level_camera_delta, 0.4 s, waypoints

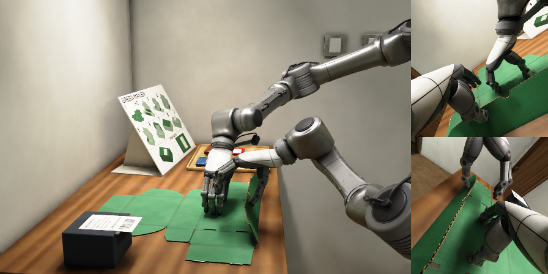R 41 445 1155, -2 100 -1, -29 -2 -96, 82, tips 11 1 133, 25 100 135, 8 100 135, -11 100 131. L 80 385 1058, -33 94 5, 93 33 -13, 69, tips 12 -13 135, 25 -99 135, 7 -99 135, -11 -100 131. Base. Camera 463, 0 22 98, 100 1 0

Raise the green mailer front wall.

R502510503501500498485t500503501i500499500m499495500r500499500 L527505497498500491507t499507500i500500500m500500500r500501500 B500500500
